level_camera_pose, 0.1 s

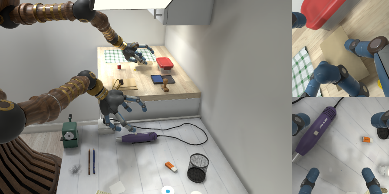R -47 643 880, 65 75 11, 16 0 -99, 137, tips 0 -78 179, 79 0 179, 0 78 179, -78 0 179. L 13 615 1546, 78 61 14, 18 -1 -98, 49, tips 0 24 181, 85 0 179, 1 -45 182, 26 0 113. Camera 1582, 2 51 86, 100 -4 0
R488661470565575511516500401137t500500500i500500500m500500500r500500500 L503654637578561514518499402049t500500500i500500500m500500500r500500500

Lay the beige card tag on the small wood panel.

L500654630578561514519499402035t500494497m500510497
